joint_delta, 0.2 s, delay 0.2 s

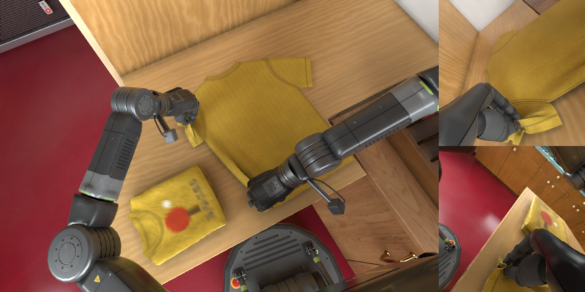R joints 125 20 -122 126 105 -21 -9, 305 41 829, 0 0 -100, -18 98 0, 0, tips 15 40 125, 23 51 126, 4 51 126, -13 47 122, -28 49 109. L joints 87 40 -73 78 99 -67 -37, 594 156 837, 0 1 -100, -35 94 2, 0, tips 14 -38 125, 21 -51 126, 4 -51 125, -12 -47 122, -28 -49 109. Torso joints 183. Base. Camera 245 159 1532, 33 -8 -94, -33 -94 -3

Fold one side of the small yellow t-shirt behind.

R494527517506518485472500t505532484i496480491m501491495r500500500l500501500 L535469500481498459519500t504466483i498519491m501508496r500500500l500500500 B500500500
